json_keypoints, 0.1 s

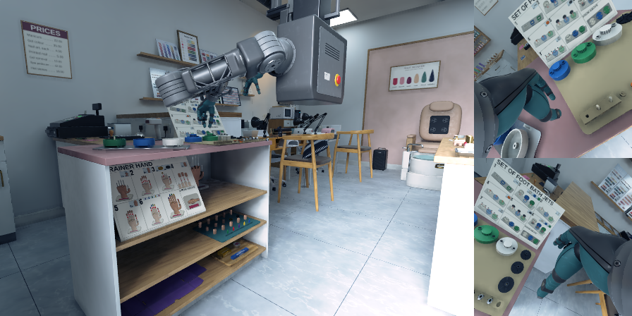R 542 -333 1101, 0 0 -100, 100 0 0, 96, tips 15 -12 123, 21 106 124, 4 106 125, -13 107 122. L 482 113 902, 0 1 -100, -100 8 0, 14, tips 15 -27 125, 15 -67 125, 7 -44 74, -10 -40 66. Base. Camera -437 950 916, 65 -75 -15, -76 -65 0
{"right": {"points": [541.9, -333.0, 1221.2, 483.8, -333.2, 1101.2, 599.8, -333.1, 1101.1], "thumb": [14.9, -12.0, 123.1], "index": [21.1, 105.6, 124.2], "middle": [3.9, 106.3, 125.3], "ring": [-12.6, 106.7, 121.6]}, "left": {"points": [482.0, 112.1, 1021.6, 465.5, 114.1, 901.6, 499.1, 111.4, 901.7], "thumb": [15.1, -26.9, 124.7], "index": [15.4, -67.1, 125.4], "middle": [6.7, -44.1, 73.7], "ring": [-9.8, -40.3, 65.9]}, "base": [0.0, 0.0, 0.000]}

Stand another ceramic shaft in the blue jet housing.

{"right": {"points": [541.7, -333.4, 1221.3, 483.7, -333.5, 1101.3, 599.7, -333.4, 1101.2]}, "left": {"points": [463.3, 72.7, 1015.4, 446.8, 74.9, 895.3, 480.3, 72.1, 895.4], "thumb": [15.0, -26.4, 123.9], "index": [15.4, -67.3, 124.8], "middle": [6.6, -44.1, 73.9], "ring": [-9.8, -40.3, 65.5]}, "base": [-0.2, 0.0, 0.000]}
